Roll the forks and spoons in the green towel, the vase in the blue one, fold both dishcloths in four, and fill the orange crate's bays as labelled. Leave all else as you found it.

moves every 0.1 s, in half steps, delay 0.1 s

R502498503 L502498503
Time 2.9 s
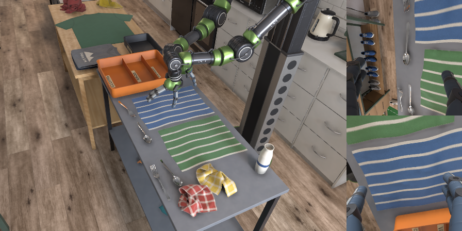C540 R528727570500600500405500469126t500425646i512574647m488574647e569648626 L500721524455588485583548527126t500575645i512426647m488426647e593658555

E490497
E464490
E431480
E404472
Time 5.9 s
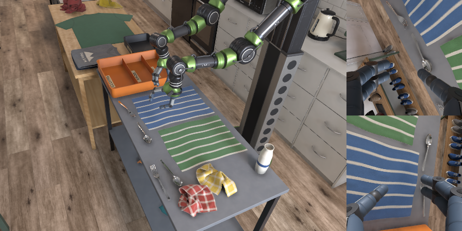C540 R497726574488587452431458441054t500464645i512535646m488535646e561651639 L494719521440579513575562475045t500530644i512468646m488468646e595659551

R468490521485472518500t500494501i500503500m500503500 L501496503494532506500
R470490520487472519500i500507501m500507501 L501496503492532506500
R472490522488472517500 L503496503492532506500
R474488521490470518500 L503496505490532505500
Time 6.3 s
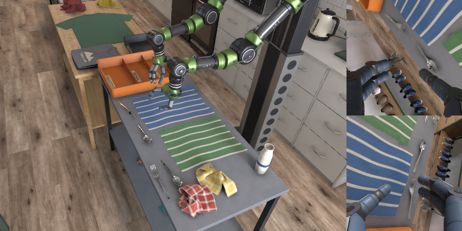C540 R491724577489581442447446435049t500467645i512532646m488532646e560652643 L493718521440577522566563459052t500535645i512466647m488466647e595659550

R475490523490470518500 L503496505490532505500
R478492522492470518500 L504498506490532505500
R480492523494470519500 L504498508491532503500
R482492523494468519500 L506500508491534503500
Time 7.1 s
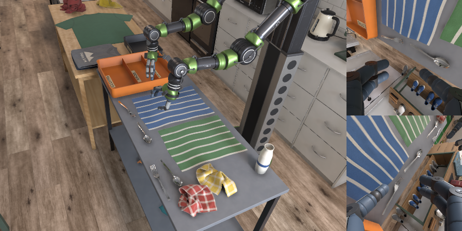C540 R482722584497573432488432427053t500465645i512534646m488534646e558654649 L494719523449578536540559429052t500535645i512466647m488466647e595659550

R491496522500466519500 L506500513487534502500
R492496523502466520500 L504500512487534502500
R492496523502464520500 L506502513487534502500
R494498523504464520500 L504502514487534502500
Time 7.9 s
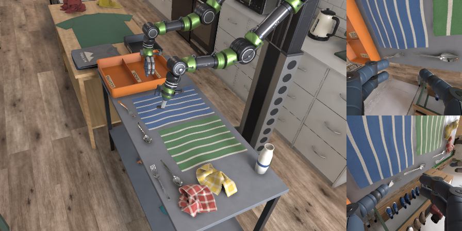C540 R479721591509576435536437431053t500465645i512534646m488534646e558656652 L495720527465584542504546411052t500535645i512466647m488466647e595659552

R496500524508462520500 L503502516485536501500
R499502523508462520500 L503502516483536501500
R497502522510462520500 L504502514484536499500
R497502522513462519500 L503502516484536499500
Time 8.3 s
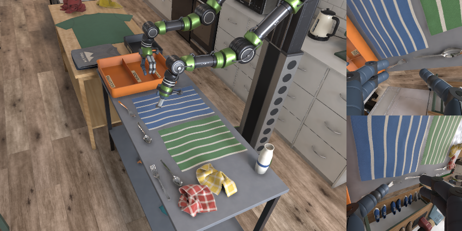C540 R478722595515580442558445440053t500465645i512534646m488534646e559656653 L496721529474588541483537409052t500535645i512466647m488466647e595659553

R496502524513464519500 L501502515484536499500
R494502523513462519500 L501502515481536500500
R494502523515462520500 L499502515481536500500
R493500521516462520500 L499500515481536500500
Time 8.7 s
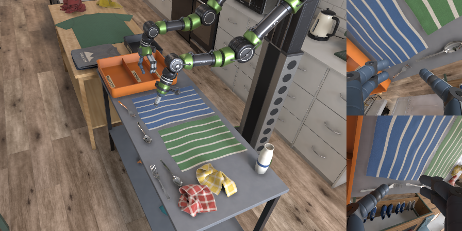C540 R477723600518586452577458452053t500465645i512534646m488534646e560657653 L496722532483592536463528411052t500535645i512466647m488466647e594659555

R493500521516462520500 L499500515481536500500
R491498520517462518500 L497500514481536500500
R491498522517462518500 L497500514480536497500
R489498522519462519500 L495498515480536497500
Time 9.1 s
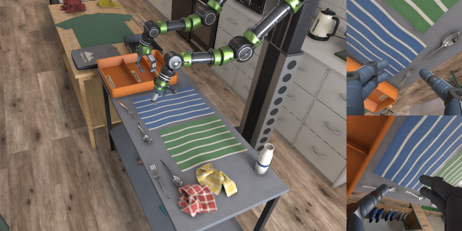C540 R475724604517592466591472469053t500465645i512534646m488534646e561658653 L495722534491596528444518419052t500535645i512466647m488466647e594660558

R487498521521464520500 L494498513479536499500
R485494520521464520500 L493498515479536499500
R485494520521464520500 L493498515479536499500
R483492520521462520500 L491496514477534499500
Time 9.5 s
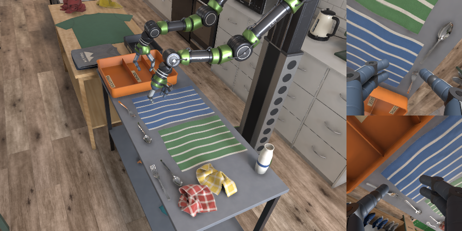C540 R472723608512597481598485488053t500465645i512534646m488534646e562659653 L494722536497599516427509432052t500535645i512466647m488466647e593660560

R483492520523464520500 L492494512477534499500
R484490518520470517500 L492494510481528500500
R489492513515478513500 L496494507485522499500
R493494508508488509500 L498496506
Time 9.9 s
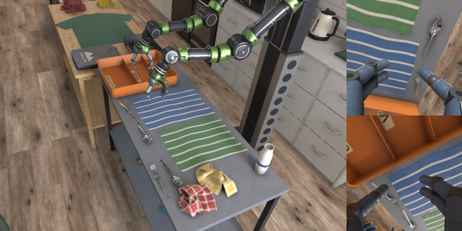C540 R469722611503600496600497509053t500465645i512534646m488534646e563660653 L492722538500600503415502448052t500535645i512466647m488466647e592660563

L499498504496506501500
R501496503501498503500
L502498501
R502498501
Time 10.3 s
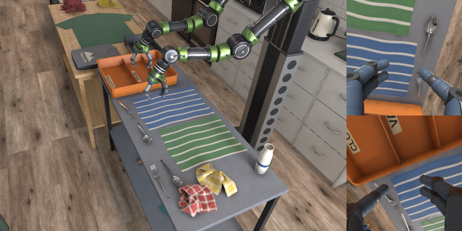C540 R468722612500600500599500514053t500465645i512534646m488534646e563660653 L491722538500600499412500453052t500535645i512466647m488466647e592660563

B501499500
B504493504
B512481511
B520468518
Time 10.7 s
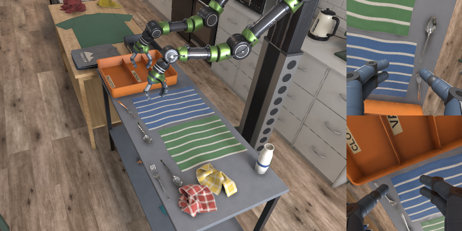C540 R467722612499600500599501515053t500465645i512534646m488534646e562660653 L491722538500600500412500452052t500535645i512466647m488466647e592660564

B526458522
B529454524
B529455525
B525460522
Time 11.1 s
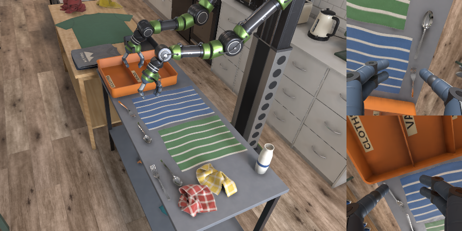C540 R453722613499600500598501521053t500465645i512534646m488534646e545660660 L482722541500600499415500447052t500535645i512466647m488466647e580659573

B519469517
B511482510
hold
hold
